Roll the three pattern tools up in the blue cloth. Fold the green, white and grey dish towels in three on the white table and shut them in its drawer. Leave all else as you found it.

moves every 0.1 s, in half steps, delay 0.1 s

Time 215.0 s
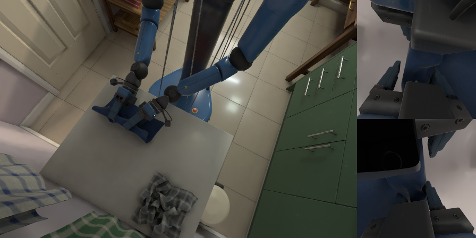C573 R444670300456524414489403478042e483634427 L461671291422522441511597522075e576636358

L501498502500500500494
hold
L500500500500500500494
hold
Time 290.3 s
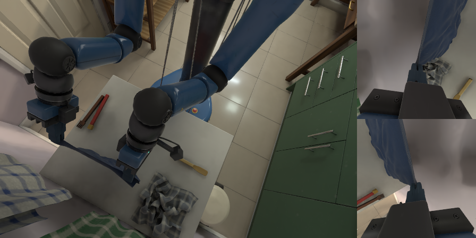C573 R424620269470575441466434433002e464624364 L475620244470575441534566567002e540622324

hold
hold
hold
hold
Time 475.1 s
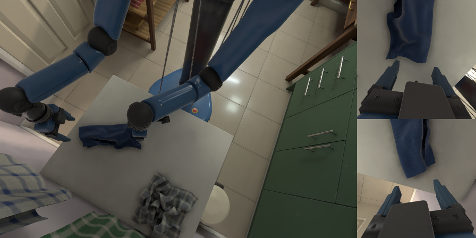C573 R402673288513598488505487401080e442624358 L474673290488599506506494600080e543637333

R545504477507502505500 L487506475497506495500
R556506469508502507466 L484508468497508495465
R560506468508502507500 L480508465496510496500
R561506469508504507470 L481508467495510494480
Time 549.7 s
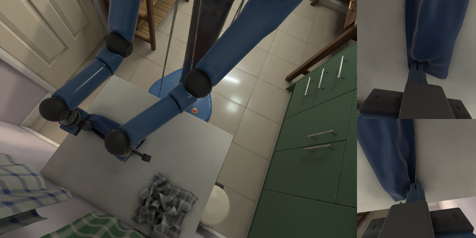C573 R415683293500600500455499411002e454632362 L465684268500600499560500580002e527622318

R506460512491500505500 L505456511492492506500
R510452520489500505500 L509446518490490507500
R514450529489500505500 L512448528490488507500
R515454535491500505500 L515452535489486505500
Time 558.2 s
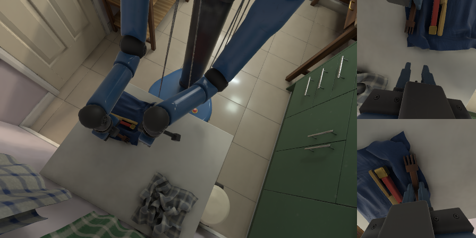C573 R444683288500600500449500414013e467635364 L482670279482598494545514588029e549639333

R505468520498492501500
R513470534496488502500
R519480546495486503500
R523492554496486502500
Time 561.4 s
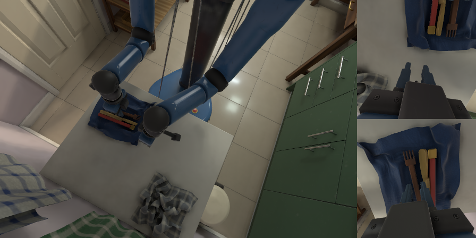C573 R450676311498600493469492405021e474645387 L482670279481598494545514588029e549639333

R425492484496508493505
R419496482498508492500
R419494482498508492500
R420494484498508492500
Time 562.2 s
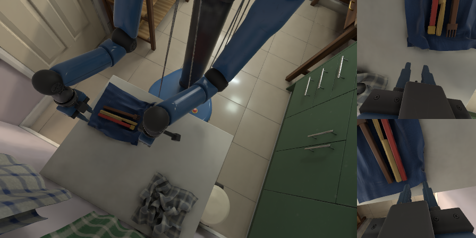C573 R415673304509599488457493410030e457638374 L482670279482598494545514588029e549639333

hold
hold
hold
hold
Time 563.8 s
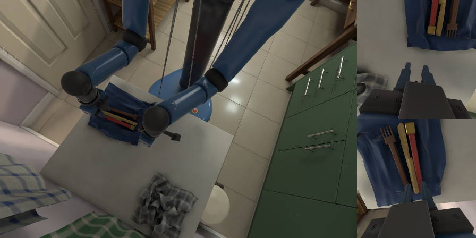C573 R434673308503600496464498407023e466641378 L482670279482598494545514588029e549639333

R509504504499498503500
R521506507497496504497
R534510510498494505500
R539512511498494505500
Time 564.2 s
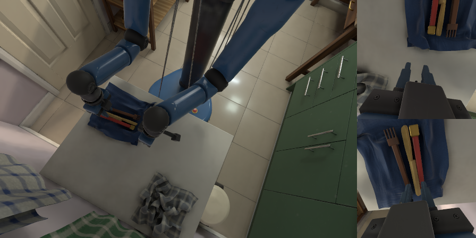C573 R437674309501600495466496406023e467642380 L482670279482598494545514588029e549639333

R542518512498494505500
R539520511500494504500
R531520509
R521518505
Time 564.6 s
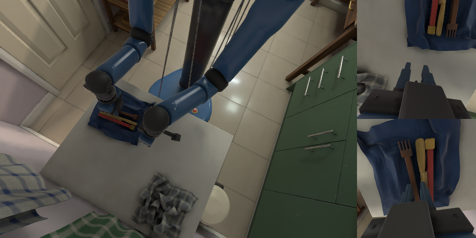C573 R445677311497600495470494405020e472644386 L482670279482598494545514588029e549639333

R510510502
hold
R500500500
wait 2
R500504500502500499500
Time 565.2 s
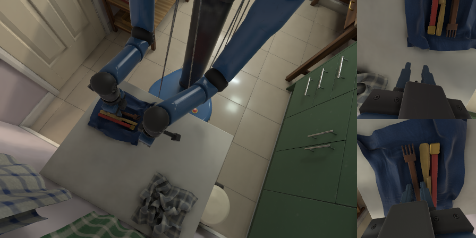C573 R448680312497600495470494405020e474645388 L482670279482598494545514588029e549639333

R500508500504500498500
R502510499
R503510501502500499500
R501512502504500498500
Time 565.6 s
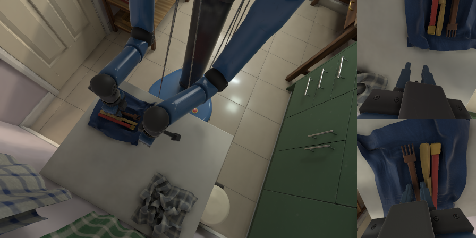C573 R448682312498600496470496405020e473645387 L482670279482598494545514588029e549639333

R501510502
R500508500502500499500
hold
hold
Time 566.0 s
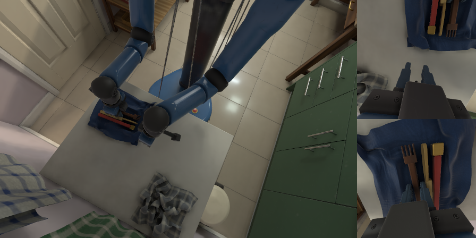C573 R448684312499600499470498405020e473644387 L482670279482598494545514588029e549639333

hold
R501500502500500500496
hold
hold
hold
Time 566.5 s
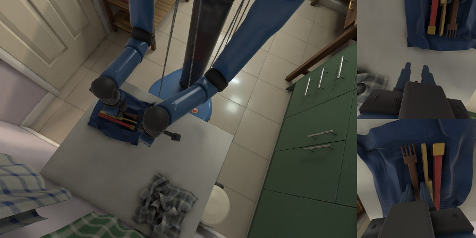C573 R448684312499600499470499405020e473644387 L482670279482598494545514588029e549639333

R500500500500500500496
hold
R500498500500500500496
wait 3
R501490497
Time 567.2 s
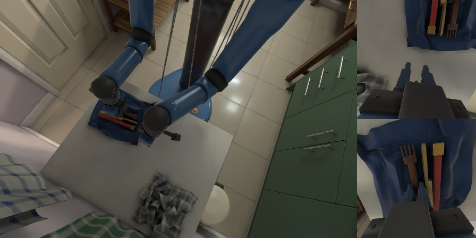C573 R448684312499600499470499405013e473644387 L482670279482598494545514588029e549639333

R500482496
R495476489500504500500
R489476479500506500500
R484486468500508500500
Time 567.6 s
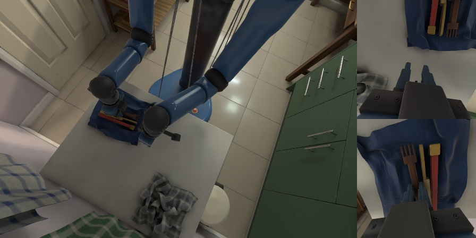C573 R448681311499600499469499405013e473644385 L482670279482598494545514588029e549639333

R482496464500508500500
R486504473500506500500
R492508484498504501500
hold
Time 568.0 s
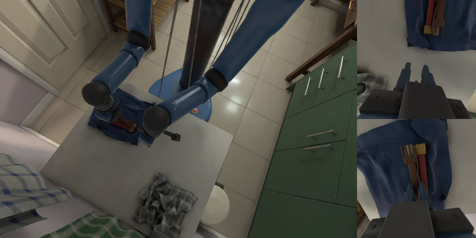C573 R445679305499600499464499407013e470642378 L482670279482598494545514588029e549639333

hold
hold
hold
R498498501
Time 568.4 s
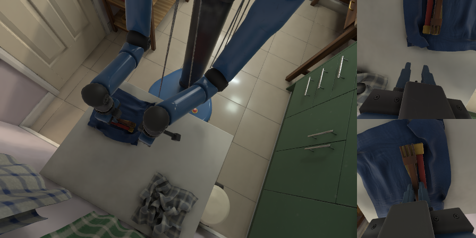C573 R444680303499600498463498407013e470642377 L482670280482598494545514588029e549639333

R498494501502502499500
R498494496
R497494495
R496496493
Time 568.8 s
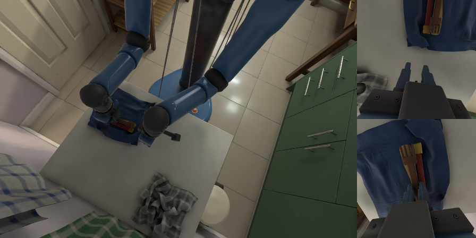C573 R444679303499600499462499407013e469641376 L482670279482598494545514588029e549639333

R496498493
R497502495
R498506496
hold
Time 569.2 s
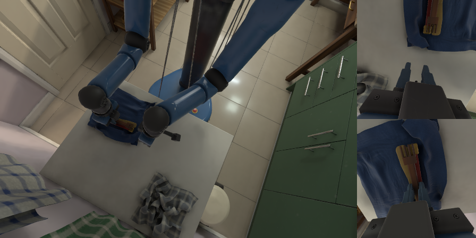C573 R443679301499600499462499407013e469641375 L482670279482598494545514588029e549639333

hold
R500500500
R500500500
hold
R500500500
R500502500
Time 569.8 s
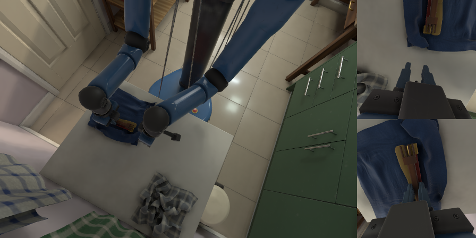C573 R443680301499600499462499407013e469641375 L482670279482598494545514588029e549639333

R500504500
R500504500
R500504500
R500504500
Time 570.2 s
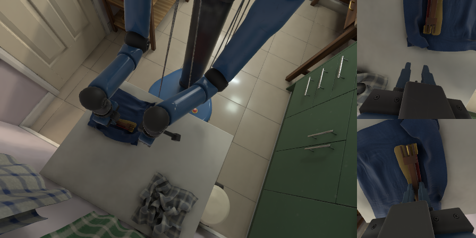C573 R443680301499600499462499407013e469641375 L482670279482598494545514588029e549639333

R501504502
R501504502
hold
R500500500
hold
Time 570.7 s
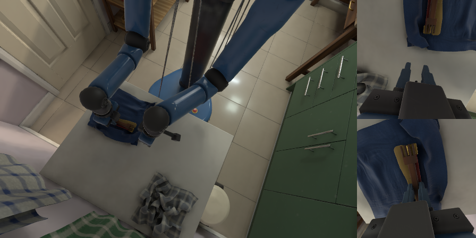C573 R443681301499600499462498407013e469641375 L482670279482598494545514588029e549639333

hold
hold
hold
hold
R501500502500500500511
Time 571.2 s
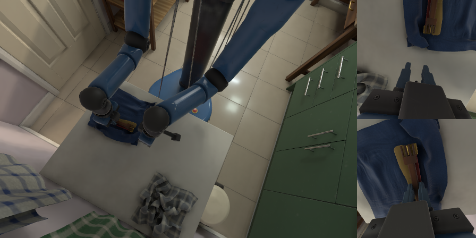C573 R443681301499600499462499407013e469641375 L482670279482598494545514588029e549639333

hold
hold
R500500500
hold
hold
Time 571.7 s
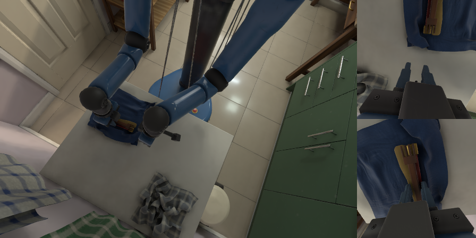C573 R443681301499600499462499407024e469641375 L482670279482598494545514588029e549639333

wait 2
R500484500496500502500 L491502500498500496504
R496468500493500504505 L479506499497498495508
R475468499490500503500 L470508497496498493500
R453476499492502502511 L466508495495498491512
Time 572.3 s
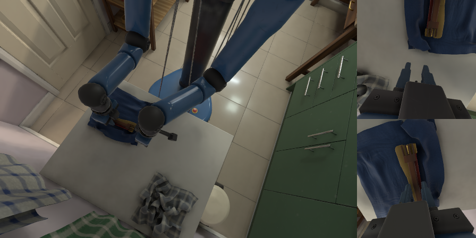C573 R442676301498600495462495408024e469641376 L479671279484598492545514588029e547639333

R438486498495502503500 L466506495496498493500
R429494498496504502517 L469506496496498493500
R428498498498504501500 L471506497496500493500
R432500498498504501504 L473506496497500495504
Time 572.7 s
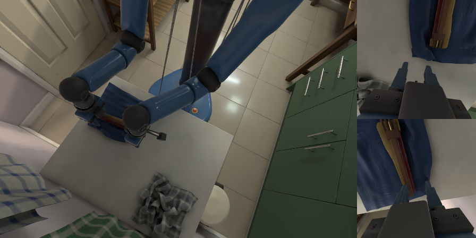C573 R428674301497600491460491409041e465640374 L472673278491599489545514588041e540635331

R444500499 L479504497498498496500
R459498498499502503500 L486502498
R479498499499502503500 L491500500497500499500
hold
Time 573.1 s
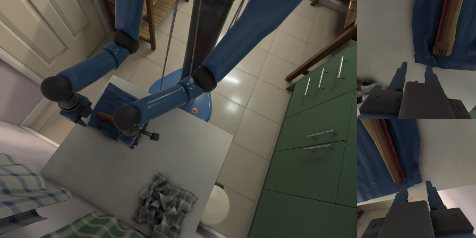C573 R417674300496599491459490410045e459637372 L468674277493599488544514589045e536632329

hold
L502500499
R500500500500500500494 L500502500502500499493
R497508495504500498500 L500510504505500497500
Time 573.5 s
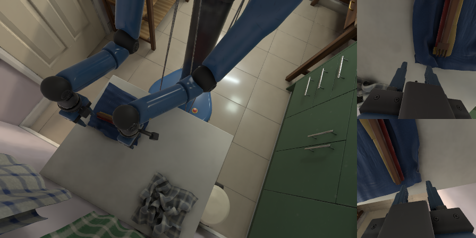C573 R416674300495599490458489410045e459637372 L467674277494599487545514588045e535632329

R496518488509500495485 L502518508509500495481
R495526485512500494500 L501528511512500494500
R495532485514500493500 L501534511515500495500
R497530490511500495500 L501530506512500496500
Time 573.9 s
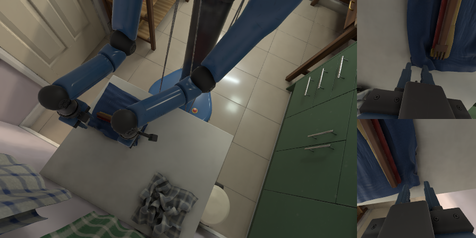C573 R415678298499600498458498409030e457635368 L467679279498600495545505589026e534631328

R500524496505500497500 L502522504505500497500
R500518500504500498500 L501514502504500498500
R501512502 L499510503
R500506500
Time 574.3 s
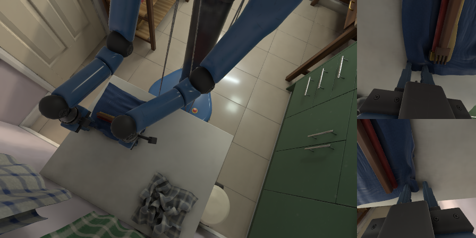C573 R415684297501600503458503409030e455632364 L468684280500600500545500589026e533630327

R500502500
hold
hold
L502500499
R501502502 L502502499
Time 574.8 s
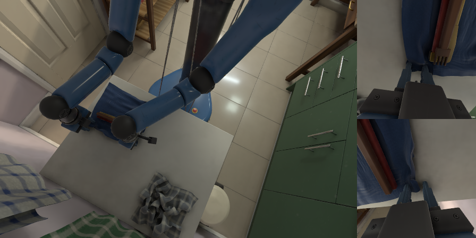C573 R415684297501600503458503409030e455632364 L467684280500600500545500589026e533630327

R501504502 L500504500
R500506500 L500504500
R500506500500500500495 L500504500500500500495
R501506502 L500504500
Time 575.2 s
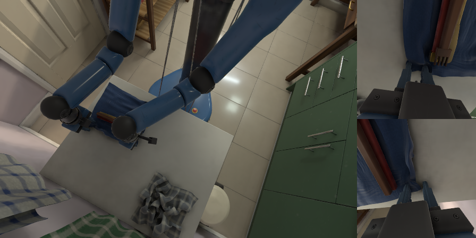C573 R415685297501600503458503409030e455632364 L468685280500600500545500589026e533630327

R502506504500500500490 L499504498500500500490
R503504505
R502506504500500500493 L498504496502500499490
R503506505 L498504496502500499496
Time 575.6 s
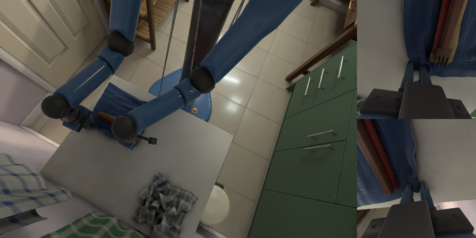C573 R415685298501600503458503409020e455633364 L467685280499600500545500589017e532630326

R503506505500500500496 L498506496500500500492
R503506505 L498506496
R503506505501500497496
R503506505 L499506498499500498497
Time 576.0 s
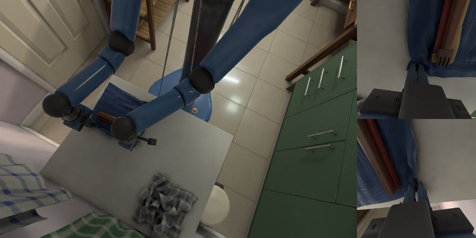C573 R416685298501600503458503409011e456633365 L467685279499600500545500589007e532629326

R503506505500500500500 L498506496
R504506507
R504506507 L501506497
hold
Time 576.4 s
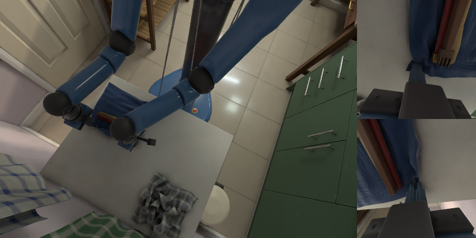C573 R416685300501600502458502409005e456634366 L467685279500600500545500589000e531628325

L499506498
R501508502
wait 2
R501504502 L500502500
R501500502 L500500500
R501500502502500499500 L500498500
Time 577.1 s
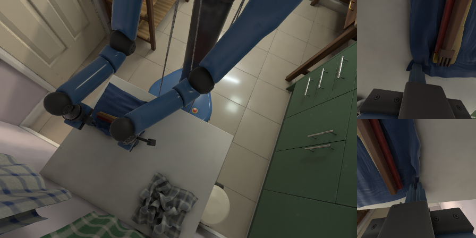C573 R417685300501600502458503409004e456634367 L467685278500600500545500589000e531628325

R501498502502500499495 L500494500
L500492500
R500498500 L500492500
L500492500
